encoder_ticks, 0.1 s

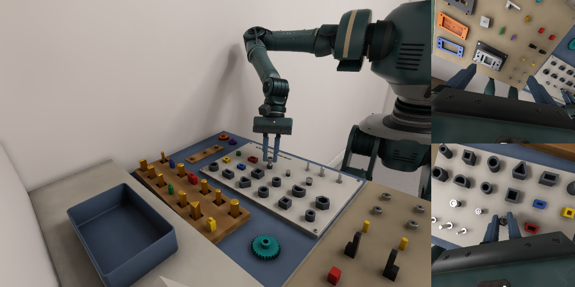R joints 32 95 -58 132 -122 45 -145, 364 -348 48, 44 11 -89, 28 -96 1, 18. L joints 107 21 -90 74 -76 100 -126, 523 98 271, 0 0 -100, 0 -100 0, 110. Torso joints 411. Base. Camera 959 -111 420, -72 -53 -44, -56 83 -8
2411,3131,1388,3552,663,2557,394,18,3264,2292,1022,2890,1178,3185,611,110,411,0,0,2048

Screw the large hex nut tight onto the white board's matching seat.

2409,3127,1388,3547,667,2557,387,9,3264,2292,1022,2890,1178,3185,611,110,411,0,0,2048
